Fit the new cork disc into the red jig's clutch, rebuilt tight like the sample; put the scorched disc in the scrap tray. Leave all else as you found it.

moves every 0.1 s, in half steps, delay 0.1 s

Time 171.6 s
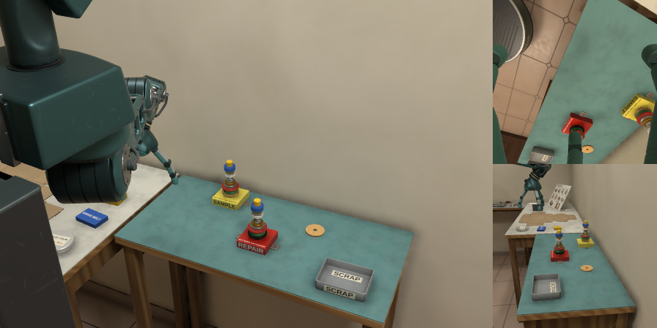C530 R424682548500600500552500586148t500416653i573542653m427542653e434604500

hold
R500496500
R500482500e500482500
R500466500e500466500
R500450500e500450500
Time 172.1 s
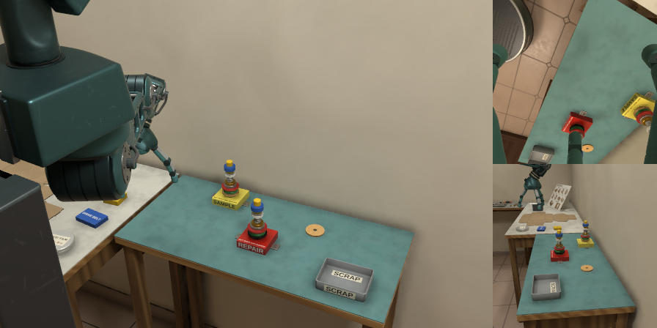C530 R424678548500600500552500586148t500416653i573542653m427542653e434600500

R501444497e500444500
R500444500e500446500
R502450499e500452500
R500454500e500454500
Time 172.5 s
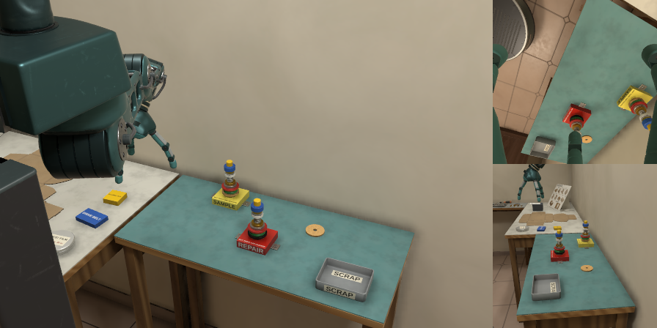C530 R424667548500600500552500586148t500416653i573542653m427542653e434589500

R500454500e500454500
R499462498e500460500
R501474497e500474500
Re501490502
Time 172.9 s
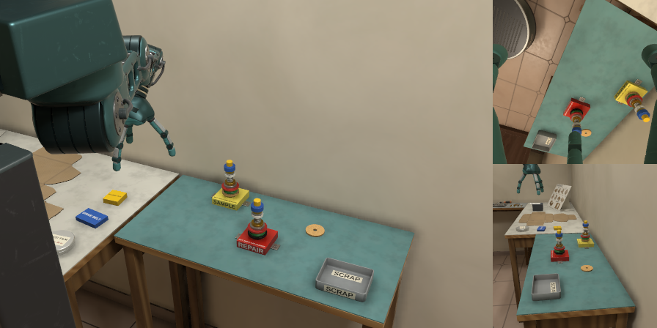C530 R424660548500600500552500586148t500416653i573542653m427542653e434583500

hold
hold
R499498503
hold
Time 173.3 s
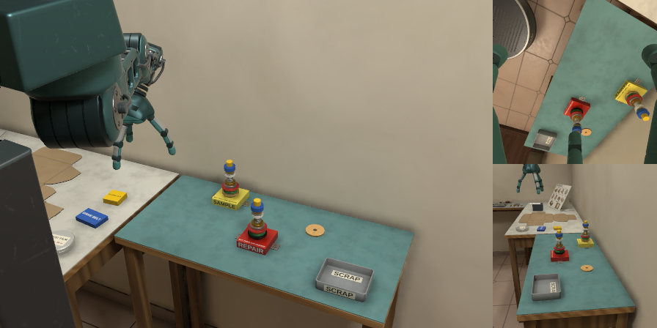C530 R424659548500600500552500586148t500416653i573542653m427542653e434581500

R500502500502498499500t500504500i496498500m504498500
R502510503504490500500t500510500i492495500m508495500
R505520509509480499500t500512500i490494500m510494500
R508528509511470498500t500510500i491495500m509495500
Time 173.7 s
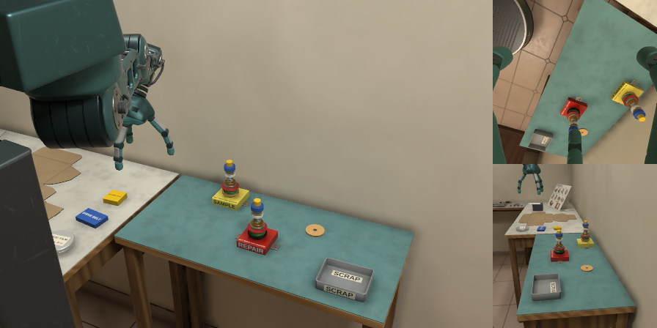C530 R424661548500600502548498588137t500423653i567538653m433538653e434582500

R510530508511460498500t500507500i491495500m509495500
R511532507511452498500t500505500i491495500m509495500
R512534504510446497500t500505500i491495500m509495500
R514534503509438495500t500506500i491495500m509495500
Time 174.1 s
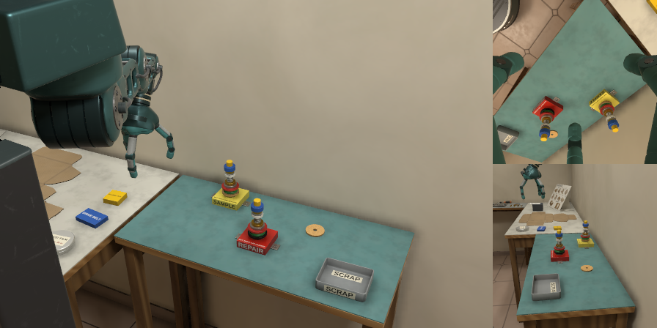C530 R426668550499599510515490598111t500434653i554531653m446531653e433589499

R515534502506434494500t500507500i490494500m510494500e489542486
R516532500504430495500t500508500i490494500m510494500e489544490
R518530499500428496500t500508500i490494500m510494500e491538485
R518526499499426494500t500508500i490494500m510494500e489534490
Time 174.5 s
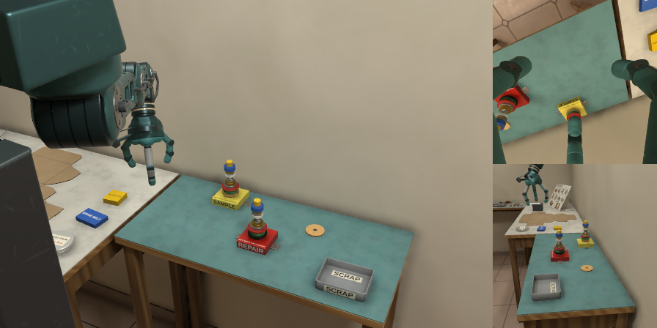C530 R429674551497599513473487595090t500442653i544525653m456525653e431595497

R517526494496426493500t500508500i490494500m510494500e490556480
R516522492494426494500t500508500i489494500m511494500e491570470
R518520487492426495500t500511500i489494500m511494500e494578464
R517516485493428497500t500512500i489493500m511493500
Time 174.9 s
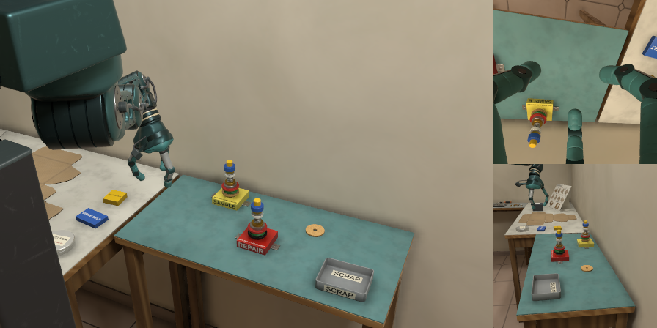C530 R433679549495600507424492564061t500453653i530518653m470518653e429609492

R517514482496428498500t500512500i495497500m505497500
R517512478496428498500t500513499i495497499m505497499
R518510475496430498500t500513499
R518508475499432498500t500507498i489494496m511494496
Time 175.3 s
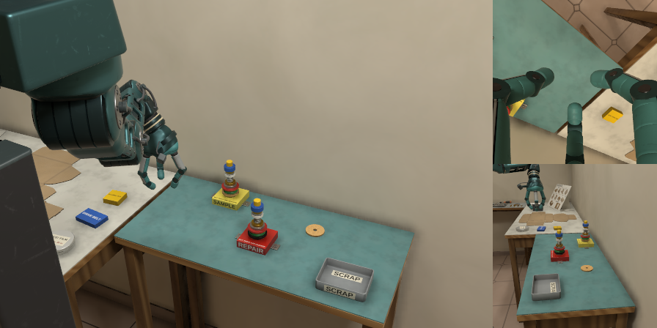C530 R437682545495600501402495520040t500470652i523513652m477513652e429625482

R517506473499432498500t500501500i499500500m501500500
R516504472501434497500t500501500i500500501m500500501
R516502472501436497500t500514495i486492493m514492493
R516504472501440497500t500500501i502501501m498501501
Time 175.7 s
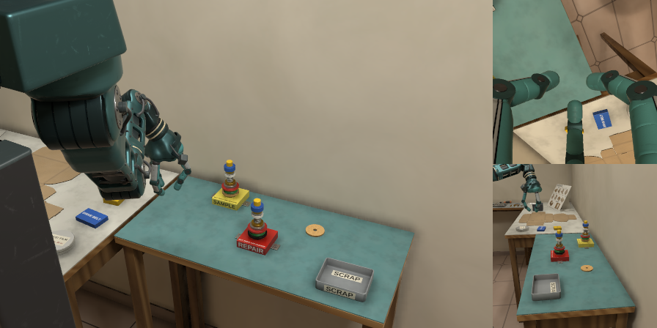C530 R440683540497600499402496479033t500473652i520512652m480512652e431634473

R512502474501446497500t500499501
R512502477502452496500t500495503
R508500479503458498500
R507502481502468499500
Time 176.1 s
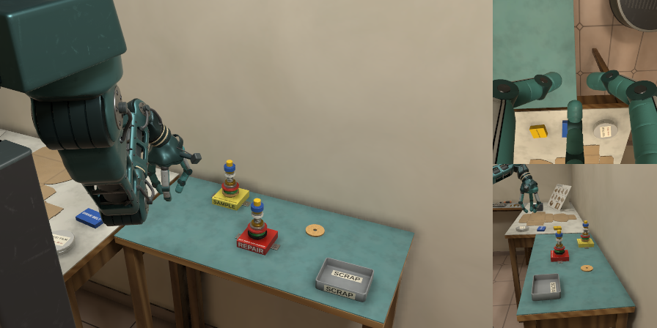C530 R443683535499600499417499444033t500475652i521512652m479512652e433643463

R506500487502478499500
hold
R500500500500496500500
hold
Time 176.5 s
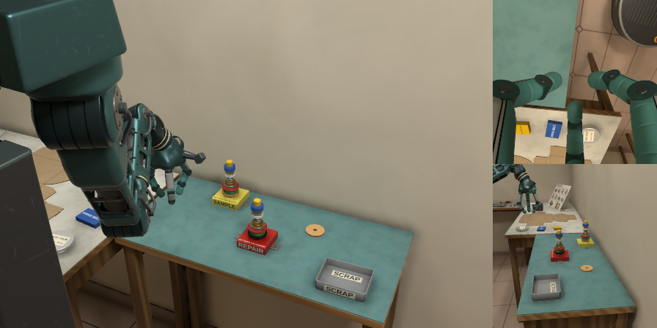C530 R444683532500600500425500434034t500475652i522513653m478513653e434646458

hold
B502500497
B512500485
B527499467
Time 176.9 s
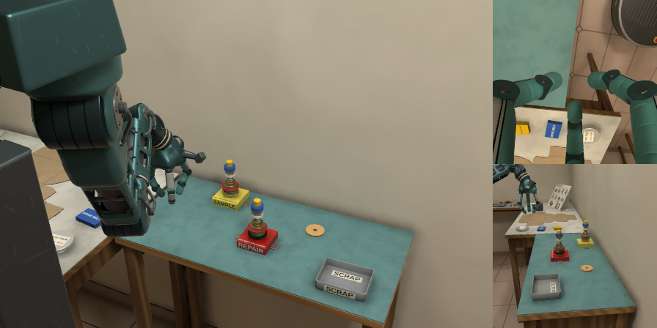C530 R444683533500600500425500434034t500475652i522513653m478513653e434646458

R507502503 B541498449
R513508508498502501500 B550497438
B553497436
R507502502 B550497440
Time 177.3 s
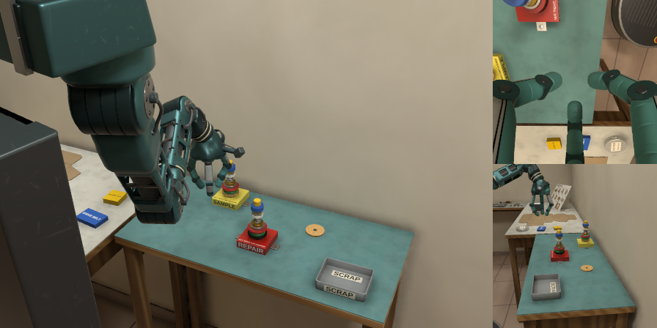C530 R479684544500600500415500448034t500475652i522513653m478513653e456646472

R499496496 B541498450
B527499467
R490494493 B512500487
hold
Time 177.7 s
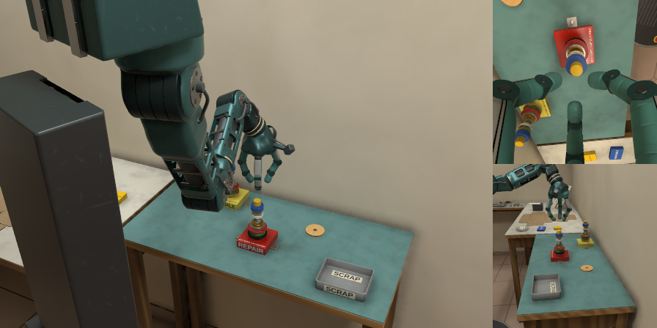C530 R502684548499600500410499457034t500475652i522513653m478513653e471646479

R489496498
hold
hold
hold
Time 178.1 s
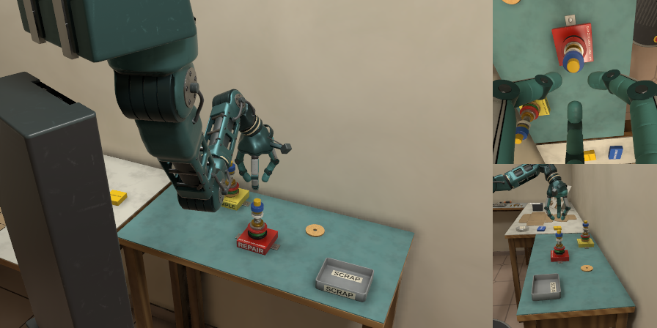C530 R499683548500600500410500457034t500475652i522513653m478513653e470646479

R506518503
R503534503
R500558500
R500570500
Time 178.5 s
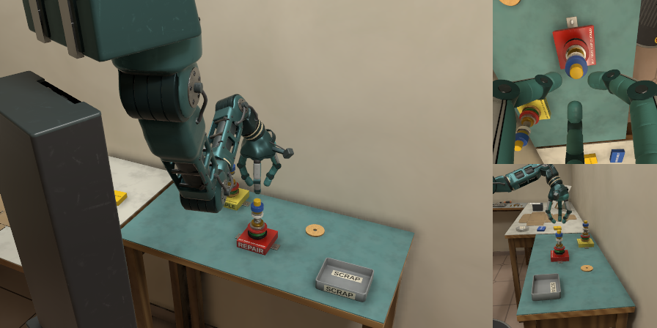C530 R500690548500600500410500457034t500475652i522513653m478513653e471646478

R501564499
R503544500
R500522500
hold
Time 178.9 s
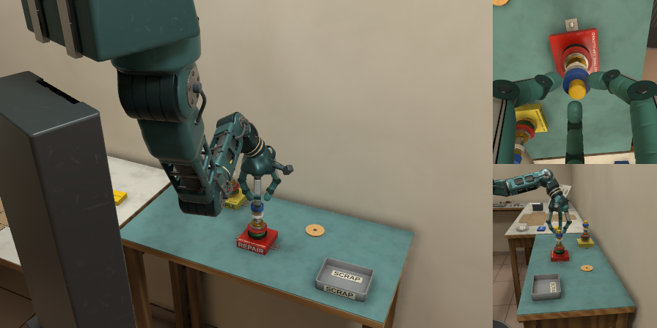C530 R501700548500600500410500457034t500475652i522513653m478513653e470647476

hold
R500498500
hold
R497500500
R496498499
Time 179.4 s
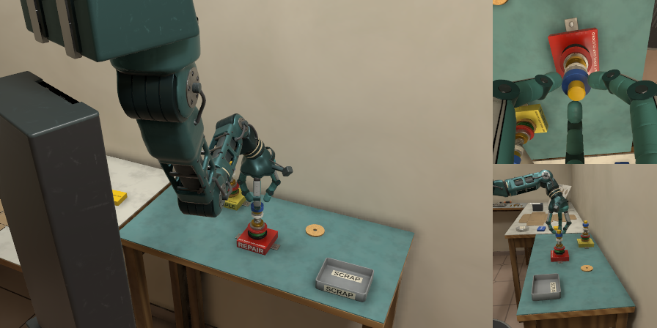C530 R500700548500600500410500457034t500475652i522513653m478513653e470647476

R496498499
hold
hold
R500500500
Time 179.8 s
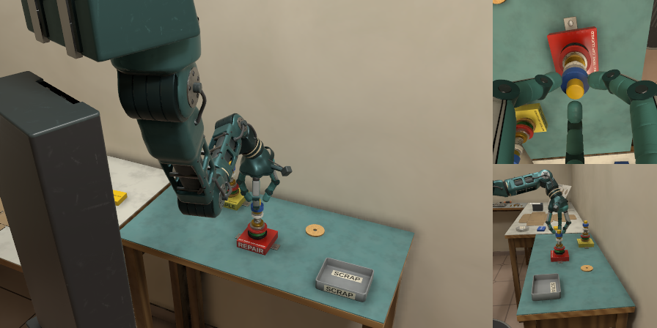C530 R500699548500600500410500457034t500475652i522513653m478513653e470648476

Rt500503500i497498500m503498500
Rt500505500i495497500m505497500
Rt500505500
Rt500505500i495497500m505497500
Rt500505500i495497500m505497500
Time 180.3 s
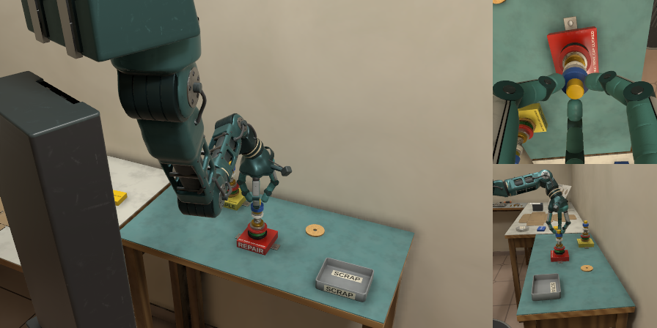C530 R500699548500600500410500457025t500479652i518510653m482510653e470648476

Rt500505500i495497500m505497500
Rt500505500i495497500m505497500
Rt500506497i491495495m509495495
Rt500519489i475486482m525486482
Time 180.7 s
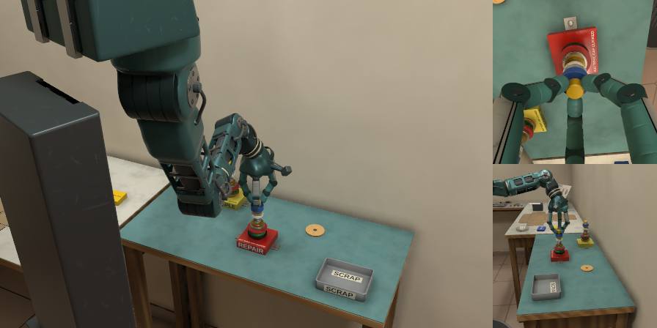C530 R500699548500600500410500457016t500484653i514508654m486508654e470647476

Rt500530479i463479466m537479466
Rt500533477i461477463m539478463
R501492499500506500500
R501484499500510500500t500531478
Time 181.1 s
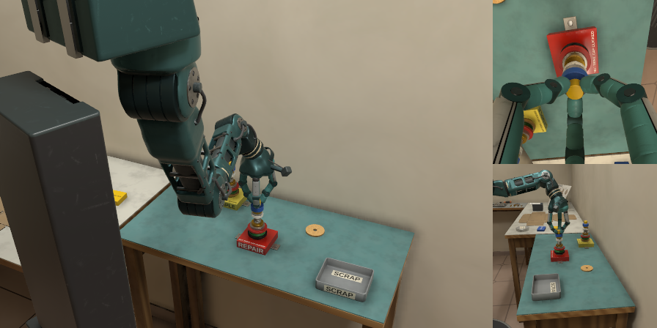C530 R500700548500600500409500458013t500485652i513507652m488507652e470647476

R501478499500512500500m538478464
R499474499501512501500
R499478499500514500500
R499480499500514500500
